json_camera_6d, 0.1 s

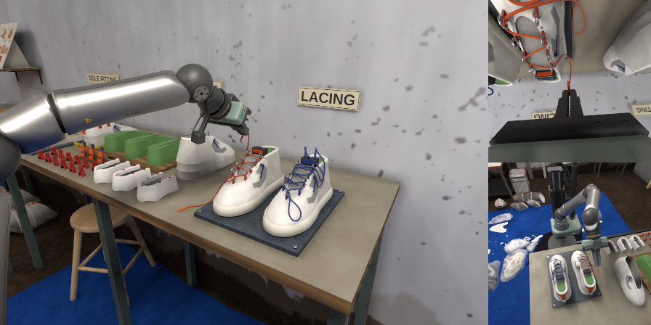R -3 -86 775, 44 32 84, -84 -20 51, 3. Base. Camera 374, 0 -93 -36
{"arm": {"position": [-0.003, -0.086, 0.775], "rotation": [-0.333, 0.925, -0.185, -0.835, -0.198, 0.513], "gripper": 0.003}, "base": [0.000, 0.000, 0.000]}

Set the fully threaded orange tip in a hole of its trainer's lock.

{"arm": {"position": [0.040, -0.080, 0.785], "rotation": [-0.282, 0.956, -0.084, -0.831, -0.199, 0.520], "gripper": 0.000}, "base": [0.000, 0.000, 0.000]}
